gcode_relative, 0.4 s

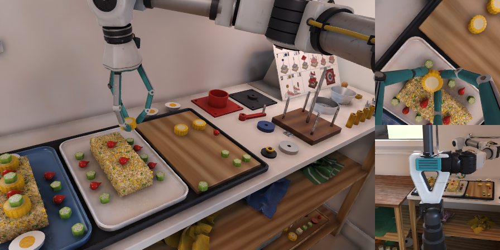R 644 -167 93, -3 -13 -99, -99 -10 4, 32, tips 0 -26 199, 11 6 199, -25 15 199. Camera 112 162 458, 61 -60 -51, -66 -75 9

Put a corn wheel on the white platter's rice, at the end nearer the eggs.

G91 G1 X3.8 Y35.4 Z-5.2 A4.8 B-1.1 C-13.9 S17.4
